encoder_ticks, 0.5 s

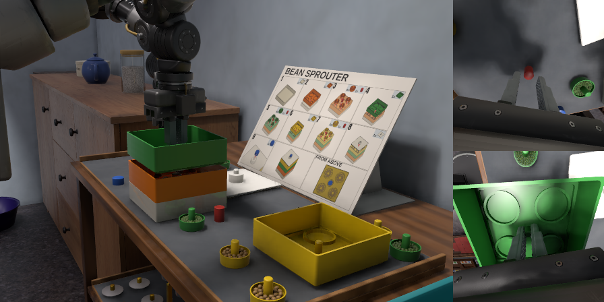R joints 115 5 -107 112 -67 18 -84, 432 -33 123, 0 0 -100, 98 20 0, 11. L joints 111 24 -120 109 -64 11 -38, 501 193 63, 0 0 -100, -50 -87 0, 29. Torso joints 644. Camera 99 -833 341, 47 85 -24, 88 -48 1
3357,2103,831,3323,1288,2248,1089,11,3307,2323,684,3287,1317,2178,1618,29,644

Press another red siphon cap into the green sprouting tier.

3344,2099,822,3323,1289,2236,1089,0,3273,2321,675,3281,1330,2143,1615,29,644
